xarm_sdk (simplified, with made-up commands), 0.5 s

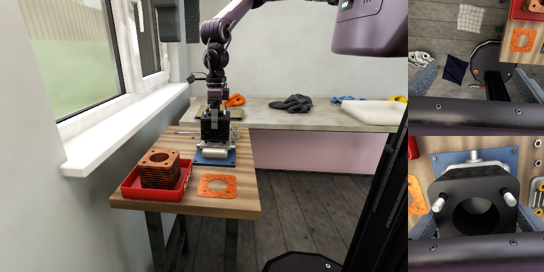R 431 -197 137, 0 0 -100, 1 -100 0, 100. L 435 226 399, 0 0 -100, 0 -100 0, 110. Base. Camera 369 512 383, 14 -91 -40, -99 -14 -2
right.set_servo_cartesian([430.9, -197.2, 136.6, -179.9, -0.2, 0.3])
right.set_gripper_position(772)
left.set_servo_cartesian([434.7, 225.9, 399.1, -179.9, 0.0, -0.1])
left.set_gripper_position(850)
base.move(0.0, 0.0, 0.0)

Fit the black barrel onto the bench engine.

right.set_servo_cartesian([430.4, -196.5, 123.9, -180.0, -0.2, 0.3])
right.set_gripper_position(694)
left.set_servo_cartesian([433.9, 226.4, 399.3, -180.0, 0.0, -0.1])
